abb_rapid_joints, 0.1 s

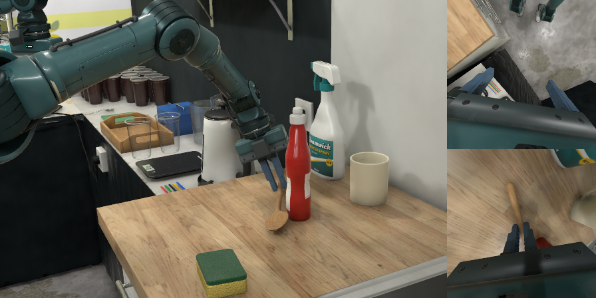R joints -66 143 13 65 -61 53 -4, 527 -532 27, -1 -36 -93, 22 -91 35, 11. L joints 112 10 -90 88 111 -94 78, 416 -23 243, 0 0 -100, 0 100 0, 110. Torso joints 443. Camera -568 -845 480, 88 35 -31, 36 -93 -5
T_ROB_R: MoveAbsJ [-65.8,142.5,12.9,64.6,-61.3,53.1,-3.6], vmax, fine, tool0;
T_ROB_R: g_MoveTo 10.8;
T_ROB_L: MoveAbsJ [111.7,10.5,-90.3,87.9,111.2,-94.3,78.3], vmax, fine, tool0;
T_ROB_L: g_MoveTo 110.0;
Set_torso [442.6];

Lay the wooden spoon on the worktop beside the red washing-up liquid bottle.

T_ROB_R: MoveAbsJ [-66.2,140.4,17.4,64.8,-61.9,56.1,-4.7], vmax, fine, tool0;
T_ROB_R: g_MoveTo 0.0;
T_ROB_L: MoveAbsJ [111.6,10.6,-90.4,88.1,111.1,-94.1,78.3], vmax, fine, tool0;
Set_torso [443.6];
